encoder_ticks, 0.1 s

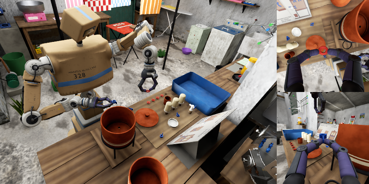R joints 33 30 -94 126 46 -17 105, 354 23 222, 67 73 13, 74 -68 3, 0, tips 0 -6 145, 0 7 146. L joints 137 18 -121 80 -70 36 -131, 487 204 332, 23 -10 -97, -22 -97 5, 20, tips 0 20 130, 0 -17 131. Torso joints 491. Base. Camera 953 -304 907, -56 52 -65, 62 78 9
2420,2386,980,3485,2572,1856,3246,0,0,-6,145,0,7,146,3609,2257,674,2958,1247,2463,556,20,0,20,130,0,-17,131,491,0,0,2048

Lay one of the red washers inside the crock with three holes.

2421,2387,980,3486,2571,1855,3246,0,0,18,130,0,-31,118,3623,2172,647,2875,1250,2513,483,6,0,16,129,0,-11,128,490,0,0,2048
